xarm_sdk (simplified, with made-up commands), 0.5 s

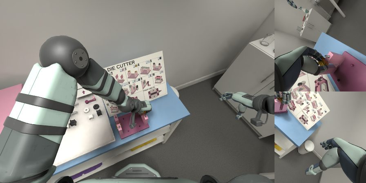R 389 -413 239, 2 -1 -100, 94 34 1, 81, tips 13 -10 103, 18 89 104, 4 90 105, -10 90 102. L 434 -40 111, 16 8 -98, -36 93 2, 21, tips 13 -24 104, 18 -57 105, 4 -57 104, -11 -53 102. Base. Head 0 55. Camera 126 -4 742, 58 0 -82, -1 -100 0
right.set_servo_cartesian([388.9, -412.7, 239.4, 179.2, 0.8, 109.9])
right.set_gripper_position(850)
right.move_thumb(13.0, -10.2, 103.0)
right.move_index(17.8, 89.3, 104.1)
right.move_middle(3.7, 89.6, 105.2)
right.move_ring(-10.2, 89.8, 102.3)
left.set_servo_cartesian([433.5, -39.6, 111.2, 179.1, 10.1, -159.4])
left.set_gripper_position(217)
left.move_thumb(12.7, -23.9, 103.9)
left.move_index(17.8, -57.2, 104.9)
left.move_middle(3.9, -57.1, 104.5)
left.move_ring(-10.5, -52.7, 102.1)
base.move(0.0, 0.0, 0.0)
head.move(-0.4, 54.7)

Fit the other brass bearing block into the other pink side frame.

right.set_servo_cartesian([388.9, -412.3, 239.9, 179.2, 0.8, 109.9])
right.move_thumb(13.0, -10.3, 102.9)
right.move_index(17.8, 88.7, 104.1)
right.move_middle(3.8, 90.1, 104.5)
right.move_ring(-10.1, 89.7, 102.3)
left.set_servo_cartesian([435.1, -37.8, 102.9, 179.5, 2.5, -159.2])
left.set_gripper_position(60)
left.move_thumb(13.7, -34.2, 101.5)
left.move_index(17.5, -50.3, 103.2)
left.move_middle(3.3, -52.9, 103.2)
left.move_ring(-10.5, -53.4, 102.1)
